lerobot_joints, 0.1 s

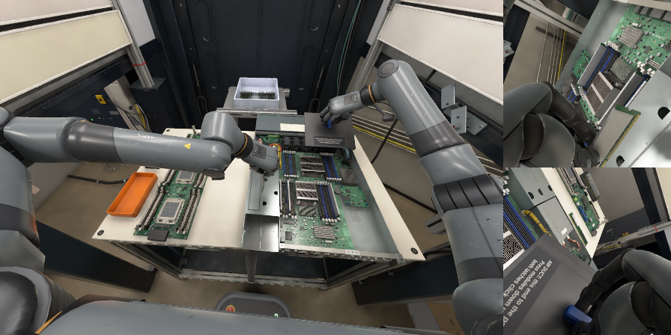R joints 57 48 -25 67 92 -77 -80, 728 -252 162, 43 5 -90, -1 100 5, 9, tips 16 33 123, 25 59 124, 6 59 124, -14 43 56. L joints 81 69 -83 134 68 -38 -6, 479 -1 127, 39 0 -92, 3 100 1, 0, tips 16 -41 123, 24 -55 125, 6 -53 124, -13 -42 57. Torso joints 642. Base. Camera 129 7 535, 67 6 -74, 8 -100 0
{"right_j1.pos": 57.2, "right_j2.pos": 47.6, "right_j3.pos": -24.8, "right_j4.pos": 67.1, "right_j5.pos": 92.4, "right_j6.pos": -77.2, "right_j7.pos": -80.3, "right_grip.pos": 9, "right_thumb_x.pos": 15.7, "right_thumb_y.pos": 33.5, "right_thumb_z.pos": 123.4, "right_index_x.pos": 24.6, "right_index_y.pos": 58.8, "right_index_z.pos": 124.4, "right_middle_x.pos": 5.6, "right_middle_y.pos": 59.4, "right_middle_z.pos": 124.4, "right_ring_x.pos": -13.6, "right_ring_y.pos": 43.1, "right_ring_z.pos": 56.2, "left_j1.pos": 80.6, "left_j2.pos": 68.6, "left_j3.pos": -83.2, "left_j4.pos": 134.5, "left_j5.pos": 67.9, "left_j6.pos": -37.6, "left_j7.pos": -5.9, "left_grip.pos": 0, "left_thumb_x.pos": 16.5, "left_thumb_y.pos": -40.5, "left_thumb_z.pos": 122.7, "left_index_x.pos": 24.2, "left_index_y.pos": -54.7, "left_index_z.pos": 124.6, "left_middle_x.pos": 5.6, "left_middle_y.pos": -53.2, "left_middle_z.pos": 123.8, "left_ring_x.pos": -13.5, "left_ring_y.pos": -41.9, "left_ring_z.pos": 56.7, "t1.pos": 641.6, "forward.pos": 0.0, "left.pos": 0.0, "turn_left.pos": 0.0}

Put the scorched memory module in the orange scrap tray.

{"right_j1.pos": 57.2, "right_j2.pos": 47.6, "right_j3.pos": -24.9, "right_j4.pos": 67.2, "right_j5.pos": 92.4, "right_j6.pos": -77.2, "right_j7.pos": -80.3, "right_grip.pos": 0, "right_thumb_x.pos": 17.7, "right_thumb_y.pos": 47.7, "right_thumb_z.pos": 118.3, "right_index_x.pos": 24.6, "right_index_y.pos": 52.0, "right_index_z.pos": 122.4, "right_middle_x.pos": 5.6, "right_middle_y.pos": 52.7, "right_middle_z.pos": 121.3, "right_ring_x.pos": -13.5, "right_ring_y.pos": 43.2, "right_ring_z.pos": 56.3, "left_j1.pos": 80.4, "left_j2.pos": 77.4, "left_j3.pos": -83.1, "left_j4.pos": 136.9, "left_j5.pos": 76.8, "left_j6.pos": -36.9, "left_j7.pos": -16.5, "left_grip.pos": 0, "left_thumb_x.pos": 20.4, "left_thumb_y.pos": -63.8, "left_thumb_z.pos": 112.1, "left_index_x.pos": 23.2, "left_index_y.pos": -41.6, "left_index_z.pos": 119.2, "left_middle_x.pos": 5.6, "left_middle_y.pos": -42.6, "left_middle_z.pos": 118.1, "left_ring_x.pos": -13.3, "left_ring_y.pos": -41.2, "left_ring_z.pos": 57.5, "t1.pos": 641.6, "forward.pos": 0.0, "left.pos": 0.0, "turn_left.pos": 0.0}
